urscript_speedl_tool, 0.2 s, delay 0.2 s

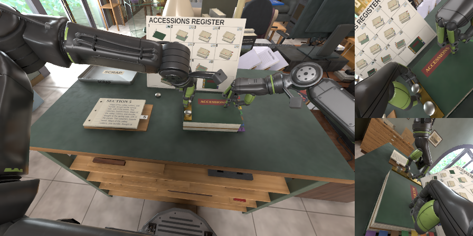R 186 362 380, -34 93 11, -89 -36 30, 0, tips 21 44 80, 17 50 125, 6 44 75, -10 40 66, -20 34 61. L 38 347 387, -1 100 0, -31 0 -95, 23, tips 14 -29 124, 23 -67 125, 5 -67 125, -10 -43 56, -22 -42 51. Base. Head 7 49. Camera 431, 0 75 66, 100 0 0

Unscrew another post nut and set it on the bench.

speedl(in_tool([0.000, 0.000, 0.000, 0.00, 0.00, 0.00]), a=5) # right
rq_move(255) # right
set_thumb([0.000, 0.000, 0.000]) # right
set_index([0.000, 0.000, 0.000]) # right
set_middle([0.000, 0.000, 0.000]) # right
set_ring([0.000, 0.000, 0.000]) # right
set_little([0.000, 0.000, 0.000]) # right
speedl(in_tool([-0.002, 0.000, 0.000, -0.01, 0.01, 1.47]), a=5) # left
rq_move(186) # left
set_thumb([0.000, 0.005, 0.000]) # left
set_index([0.000, 0.000, 0.000]) # left
set_middle([0.003, -0.005, 0.000]) # left
set_ring([0.000, 0.001, 0.008]) # left
set_little([0.003, 0.015, 0.016]) # left
set_base([0.000, 0.000, 0.00])
set_head([0.00, 0.00])
